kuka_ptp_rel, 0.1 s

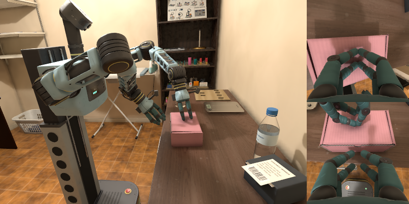R joints 116 10 -121 127 -124 72 34, 417 -4 886, 64 4 -77, 6 -100 0, 12, tips 19 -14 131, 19 14 131, -19 14 131, -19 -14 131. L joints 109 22 -119 88 -72 47 -30, 545 9 891, 21 -33 -92, -2 -94 33, 0, tips 19 7 130, 19 -6 130, -19 -5 129, -19 7 131. Torso joints 632. Base. Camera 508 -763 1270, -15 92 -36, 99 13 -7

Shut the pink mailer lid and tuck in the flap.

R: GRIP(12.4)
